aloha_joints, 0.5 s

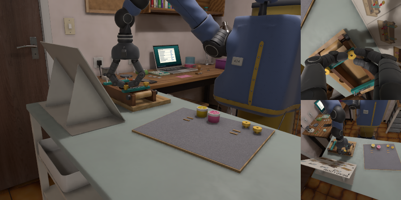R joints 142 24 -145 108 -49 36 -153, 744 -198 90, 0 0 -100, 74 -67 0, 14, tips 0 -19 159, 15 17 160, -15 18 160. Torso joints 453. Base. Camera 1281 591 319, -62 -73 -29, -76 64 0
[2.487, 0.412, -2.525, 1.892, -0.861, 0.624, -2.670, 0.09, 0.000, -0.019, 0.159, 0.015, 0.017, 0.160, -0.015, 0.018, 0.160, 0.453, 0.000, 0.000, 0.000]

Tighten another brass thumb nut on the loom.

[2.464, 0.434, -2.484, 1.885, -0.911, 0.613, -2.619, 0.00, 0.000, -0.010, 0.153, 0.015, 0.009, 0.156, -0.015, 0.009, 0.156, 0.453, 0.000, 0.000, 0.000]
